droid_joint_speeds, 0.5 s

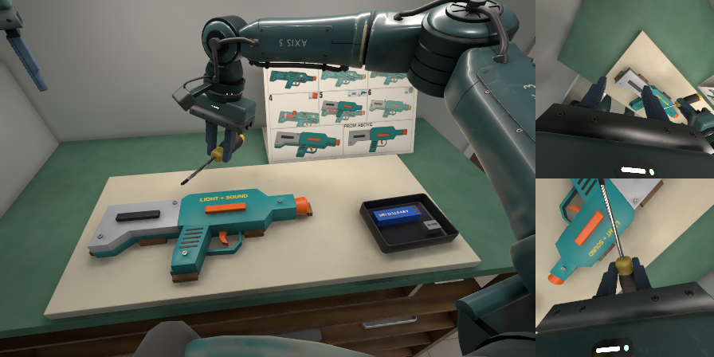R joints 104 23 -103 77 -69 77 95, 536 -70 140, 0 19 -98, 69 71 13, 26. L joints 118 24 -104 54 112 -103 45, 571 209 301, 0 0 -100, 27 -96 0, 62. Torso joints 345. Base. Head -19 43. Camera 108 -27 459, 69 -24 -68, -33 -95 0

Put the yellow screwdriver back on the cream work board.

[0.00, -0.32, -0.27, -0.38, -0.03, 0.10, 1.39, 1.00, 0.00, 0.00, 0.00, 0.00, 0.00, 0.00, 0.00, 0.44, 0.000, 0.000, 0.000, 0.000, 0.00, 0.00]
